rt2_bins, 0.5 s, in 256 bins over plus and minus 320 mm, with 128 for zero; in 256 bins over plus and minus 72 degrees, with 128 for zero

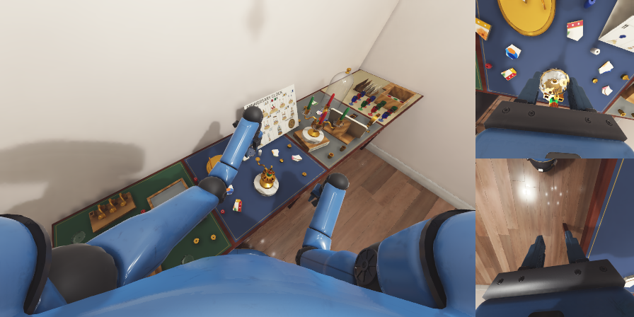R 394 -405 824, 0 0 -100, 66 75 0, 41. L 595 -69 997, 2 -2 -100, 65 -76 3, 53. Base. Head -1 54. Camera 103 -1 1621, 58 -1 -81, -1 -100 0

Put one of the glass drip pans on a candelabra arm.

0 128 128 128 128 128 128 143 123 109 127 130 130 119 122 128 128 128 128 128
